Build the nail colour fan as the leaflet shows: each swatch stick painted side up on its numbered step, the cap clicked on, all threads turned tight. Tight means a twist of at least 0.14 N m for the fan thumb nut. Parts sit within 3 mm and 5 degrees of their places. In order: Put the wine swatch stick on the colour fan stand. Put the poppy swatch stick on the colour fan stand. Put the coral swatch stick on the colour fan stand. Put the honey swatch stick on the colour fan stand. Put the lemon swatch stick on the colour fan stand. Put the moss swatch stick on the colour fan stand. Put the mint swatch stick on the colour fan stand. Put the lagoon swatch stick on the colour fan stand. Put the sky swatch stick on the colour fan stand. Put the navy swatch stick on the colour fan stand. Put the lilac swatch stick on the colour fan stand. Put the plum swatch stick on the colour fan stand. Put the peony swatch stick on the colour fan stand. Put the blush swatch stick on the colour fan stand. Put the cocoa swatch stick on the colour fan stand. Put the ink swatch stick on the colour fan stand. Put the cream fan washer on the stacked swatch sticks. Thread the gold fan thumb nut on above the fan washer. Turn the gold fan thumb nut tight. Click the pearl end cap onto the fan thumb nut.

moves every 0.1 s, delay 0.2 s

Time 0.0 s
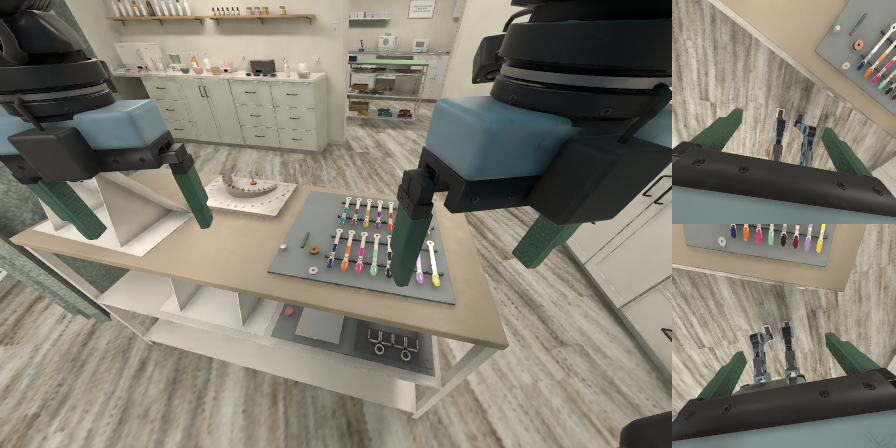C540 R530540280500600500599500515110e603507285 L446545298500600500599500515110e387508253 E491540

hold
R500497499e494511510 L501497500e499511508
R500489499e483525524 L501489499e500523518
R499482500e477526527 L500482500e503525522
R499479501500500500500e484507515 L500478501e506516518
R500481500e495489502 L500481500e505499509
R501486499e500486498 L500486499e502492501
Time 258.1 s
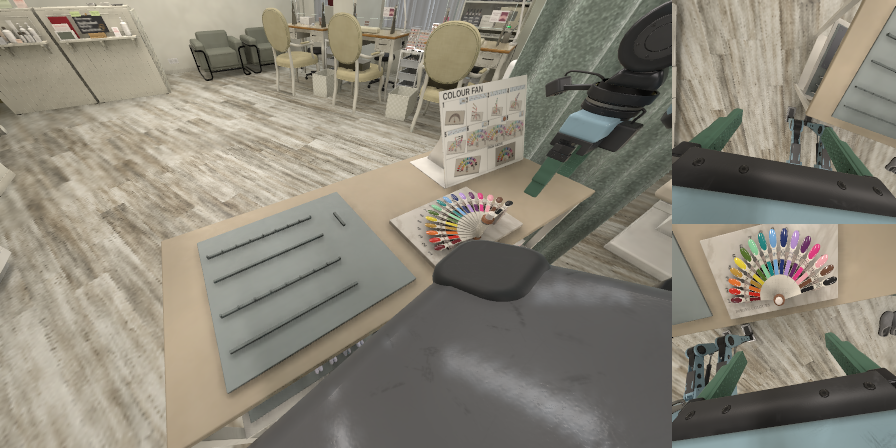C547 R602566335500600500586500551110e641538275 L400550242500600500580500560110e379522173 E463547

hold
hold
hold
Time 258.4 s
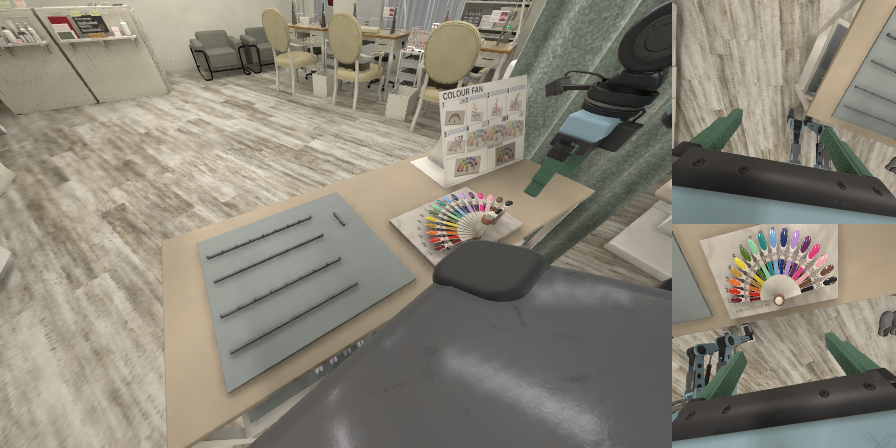C547 R602566335500600500586500551110e641538275 L400550242500600500580500561110e379522173 E463547

done
